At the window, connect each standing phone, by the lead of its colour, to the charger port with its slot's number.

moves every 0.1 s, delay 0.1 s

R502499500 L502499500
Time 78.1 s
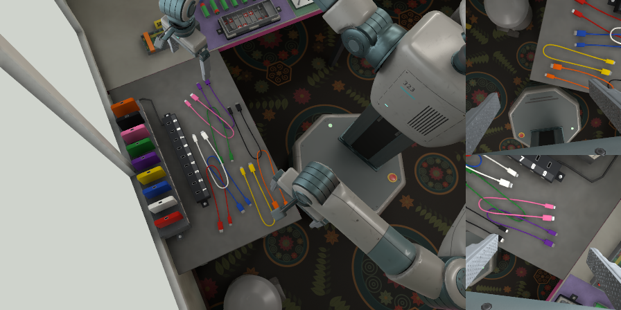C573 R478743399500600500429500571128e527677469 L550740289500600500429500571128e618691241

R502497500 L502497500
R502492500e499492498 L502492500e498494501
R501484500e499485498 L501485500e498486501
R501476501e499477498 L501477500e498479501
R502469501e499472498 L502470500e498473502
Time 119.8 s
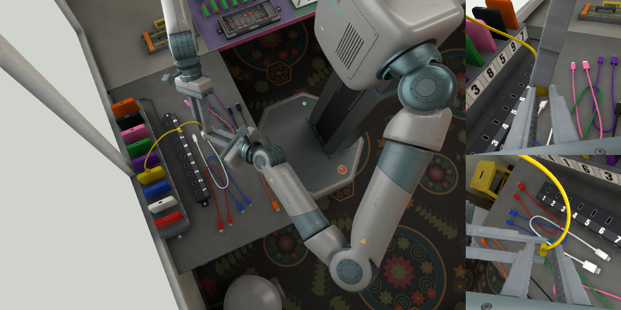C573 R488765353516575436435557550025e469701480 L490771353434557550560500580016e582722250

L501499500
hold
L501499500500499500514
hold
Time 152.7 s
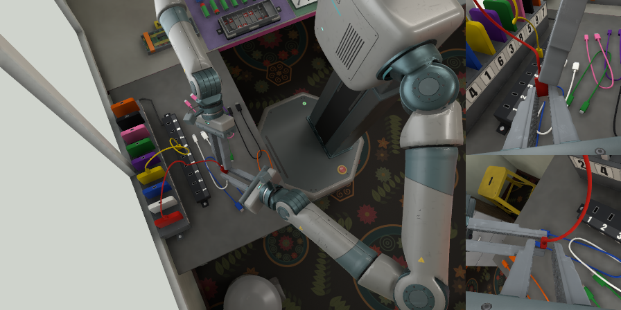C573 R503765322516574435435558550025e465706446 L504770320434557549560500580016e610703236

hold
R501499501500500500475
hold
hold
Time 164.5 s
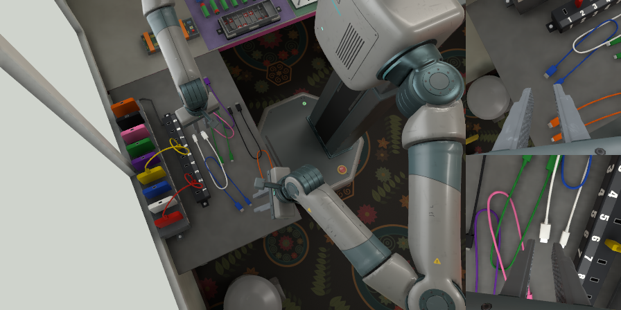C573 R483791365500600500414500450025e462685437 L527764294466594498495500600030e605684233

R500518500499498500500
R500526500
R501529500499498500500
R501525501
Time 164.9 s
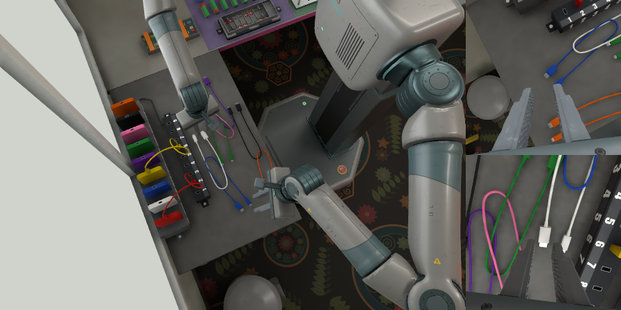C573 R483799365500600500415500448025e462690437 L527764294466594498495500600030e605684233

R501518501
R500510501
hold
hold
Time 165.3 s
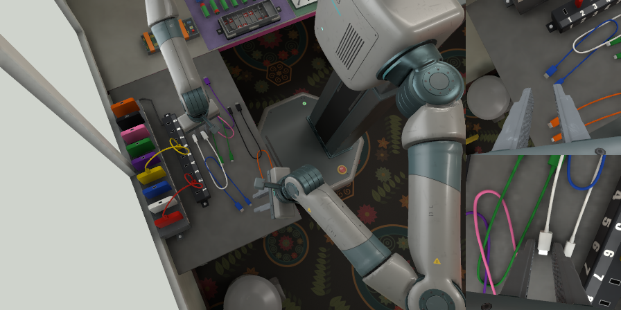C573 R483804365500600500415500447025e463693436 L527764294466594498495500600030e605684233

R501499501500500500475
hold
hold
R500499501
hold
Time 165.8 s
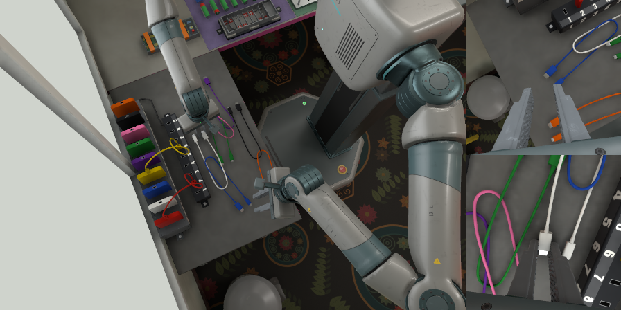C573 R483804365500600500415500447016e463694436 L527764294466594498495500600030e605684233

hold
R503488498
R505476493499500500500
R510463484496503498500e497478497
R513456477493506496500e497478500
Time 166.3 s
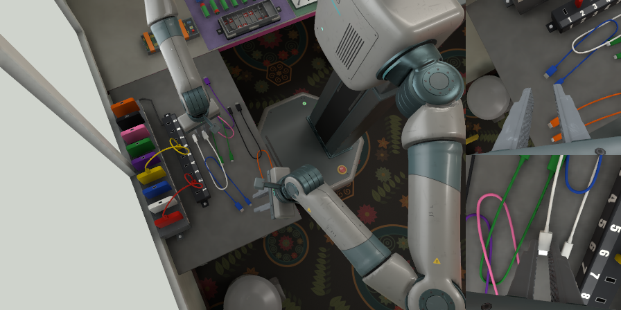C573 R484798362501600498415500448016e463690435 L527764294466594498495500600030e605684233

R517452472489510494500
R519450468486512492500
R520450466484513492500
R520450465483514492500
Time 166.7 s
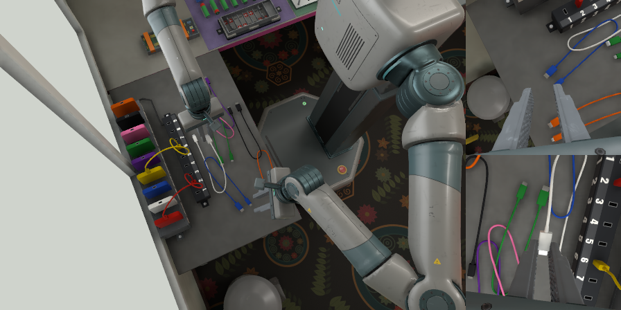C573 R490782352507598484409500459016e462684438 L527764294466594498495500600030e605684233

R520450465482514493500
R519449468481515493500e498493515
R517448474481514494500e498495519
R514447481481514495500e498497524
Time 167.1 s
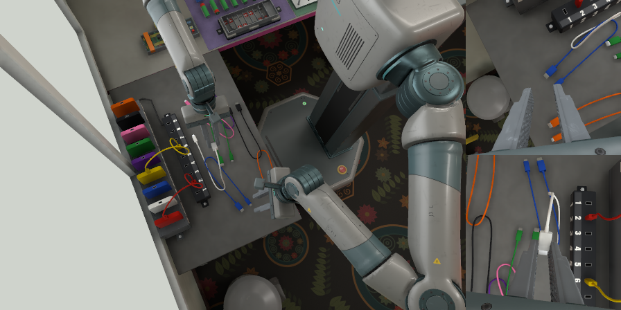C573 R496765340509592462403499475016e461682443 L527765294466594498495500600030e605684233

R510446490481514496500e499501530
R508446498481514496500e500502534 L499499503500501500506
R505445506480514497500e501503541 L492503511500506501500
R504445512480514498500 L483506521500512502508
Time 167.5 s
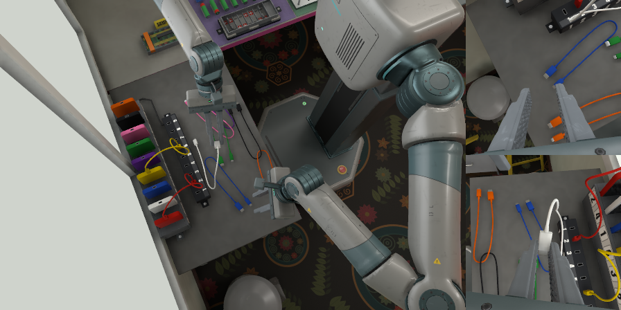C573 R498749338505583445401499490016e461682450 L527764294466594499495500600036e605684233

R502444516480514499500 L474509530500518502500
R501443517482514500500 L469511535500522503508
R499442513485511500500 L467512538500523503500
R499443508489508500500 L467512538500524504507
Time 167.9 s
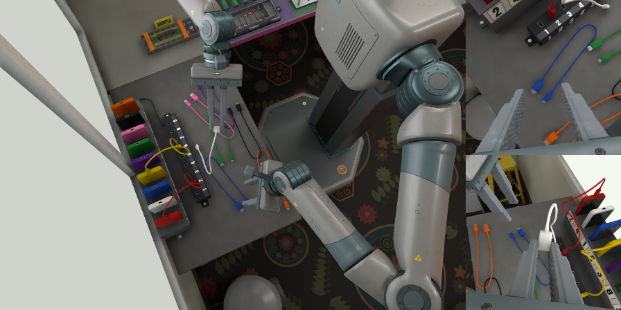C573 R499731343495569428400499506016e462683464 L519768304464593506516500599052e596686235

R500445504e500471509 L467512538501524504500
R501449502497502500500e500463504 L468512537501524504505
R503455502 L472510534501521503500
R503463503 L477508529501518503500
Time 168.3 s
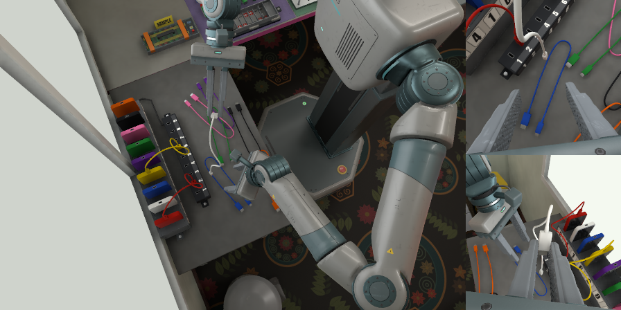C573 R499711344491564423401500512016e462672469 L507773318464591518545500589064e580690240

R503475503 L485505519501511502500
L493502510
hold
hold
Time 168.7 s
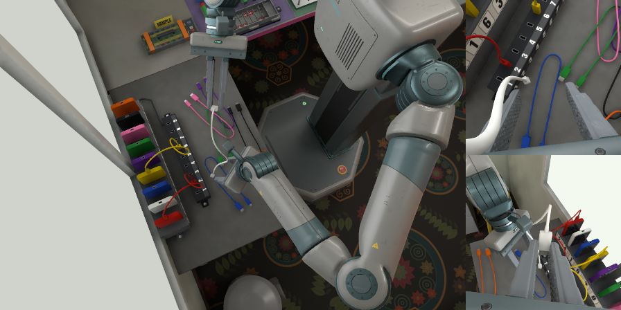C573 R499705345491564423401500512016e463668469 L503774323465591522553500585064e576691242

hold
hold
hold
hold
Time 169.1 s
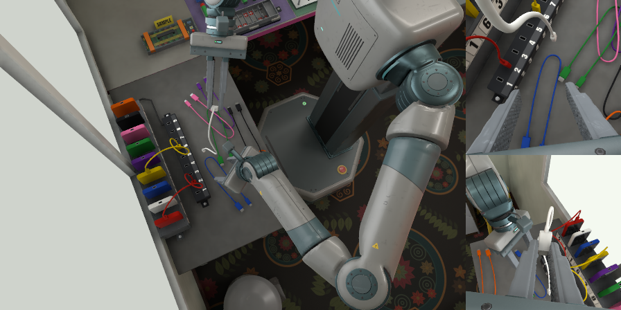C573 R499705344491564423401500512016e463668469 L503774323464591522553500585064e576691242

R502499500 L501500500
hold
hold
hold
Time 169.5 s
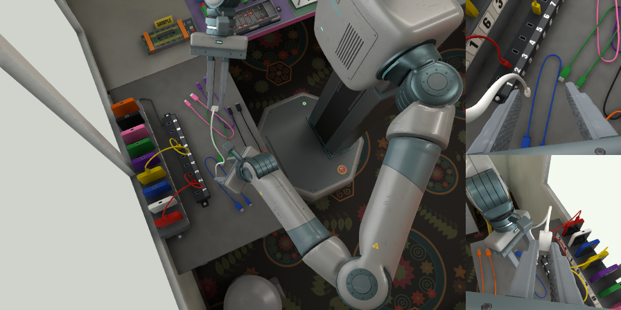C573 R499705344491564423401500512016e463668469 L503774322464591522553500585064e576691242

hold
hold
hold
hold
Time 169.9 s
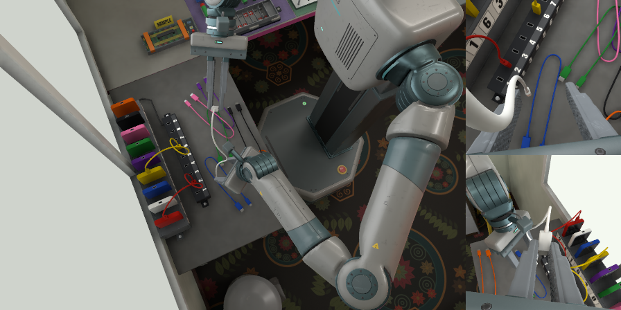C573 R499705344491564423401500512016e463668469 L503774322464591522553500585064e576691242

hold
hold
hold
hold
